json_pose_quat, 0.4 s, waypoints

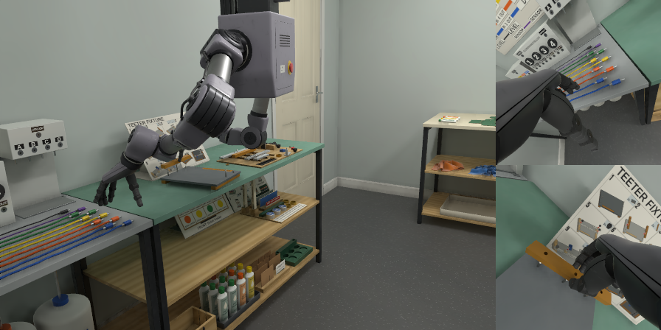R 525 -268 92, 3 -2 -100, 100 -8 3, 18, tips 15 30 124, 22 63 125, 5 63 125, -12 43 56, -28 40 50. L 320 390 133, 0 0 -100, -100 0 0, 96, tips 15 12 123, 26 -105 124, 5 -106 125, -16 -106 122, -40 -102 103. Base. Camera -459 1334 541, 35 -90 -26, -93 -35 -4
{"right": {"position": [0.525, -0.268, 0.092], "rotation": [0.017, 0.737, 0.676, 0.007], "gripper": 0.018, "thumb": [0.015, 0.030, 0.124], "index": [0.022, 0.063, 0.125], "middle": [0.005, 0.063, 0.125], "ring": [-0.012, 0.043, 0.056], "little": [-0.028, 0.040, 0.050]}, "left": {"position": [0.320, 0.390, 0.133], "rotation": [0.000, 0.707, -0.707, 0.000], "gripper": 0.096, "thumb": [0.015, 0.012, 0.123], "index": [0.026, -0.105, 0.124], "middle": [0.005, -0.106, 0.125], "ring": [-0.016, -0.106, 0.122], "little": [-0.040, -0.102, 0.103]}, "base": [0.000, 0.000, 0.000]}

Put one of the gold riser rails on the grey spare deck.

{"right": {"position": [0.526, -0.268, 0.089], "rotation": [0.018, 0.737, 0.676, 0.007], "gripper": 0.003, "thumb": [0.018, 0.058, 0.114], "index": [0.021, 0.050, 0.120], "middle": [0.005, 0.049, 0.118], "ring": [-0.012, 0.042, 0.056], "little": [-0.027, 0.039, 0.051]}, "base": [0.000, -0.001, 0.000]}
